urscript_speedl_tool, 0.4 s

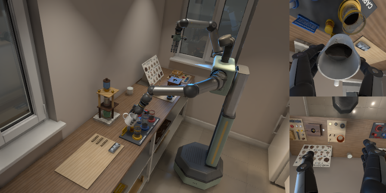R 365 637 2020, 0 100 0, -34 0 -94, 126, tips 0 -75 145, 23 74 147, 0 74 147, -23 74 147. L -16 1026 1331, -45 89 -2, 4 -1 -100, 80, tips 0 51 145, 23 -42 146, 0 -47 147, -23 -40 147. Base. Camera 1198, 5 52 85, 100 -9 0

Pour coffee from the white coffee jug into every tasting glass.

speedl(in_tool([0.000, 0.000, 0.000, 0.00, 0.00, 0.00]), a=5) # right
rq_move(0) # right
set_thumb([0.000, 0.000, 0.000]) # right
set_index([0.000, 0.000, 0.000]) # right
set_middle([0.000, 0.000, 0.000]) # right
set_ring([0.000, 0.000, 0.000]) # right
speedl(in_tool([0.051, -0.186, -0.106, 0.05, 0.20, 0.12]), a=5) # left
rq_move(123) # left
set_thumb([0.000, 0.000, 0.000]) # left
set_index([0.000, 0.000, 0.000]) # left
set_middle([0.000, 0.000, 0.000]) # left
set_ring([0.000, 0.000, 0.000]) # left
set_base([0.000, 0.000, 0.000])
